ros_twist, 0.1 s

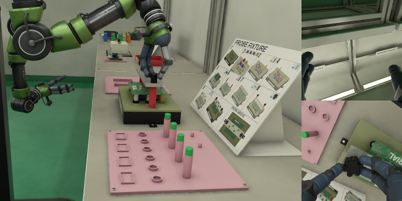R 474 -241 151, 0 0 -100, -57 82 0, 26, tips 0 -23 144, 12 21 146, -12 21 146. L 148 364 -28, 91 27 31, -32 94 14, 126, tips 0 75 145, 12 -74 147, -12 -74 147. Base. Camera 312 -1118 325, 17 95 -28, 99 -16 6

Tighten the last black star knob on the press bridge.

right_twist: {linear: {x: 0.000, y: 0.000, z: 0.000}, angular: {x: 0.01, y: 0.01, z: -0.52}}
right_gripper: {position: 0.012}
right_thumb: {thumb_x: 0.000, thumb_y: 0.000, thumb_z: 0.000}
right_index: {index_x: 0.000, index_y: 0.000, index_z: 0.000}
right_middle: {middle_x: 0.000, middle_y: 0.000, middle_z: 0.000}
left_twist: {linear: {x: 0.000, y: 0.000, z: 0.000}, angular: {x: 0.00, y: 0.00, z: 0.00}}
left_gripper: {position: 0.126}
left_thumb: {thumb_x: 0.000, thumb_y: 0.000, thumb_z: 0.000}
left_index: {index_x: 0.000, index_y: 0.000, index_z: 0.000}
left_middle: {middle_x: 0.000, middle_y: 0.000, middle_z: 0.000}
cmd_vel: {linear: {x: 0.000, y: 0.000}, angular: {z: 0.00}}
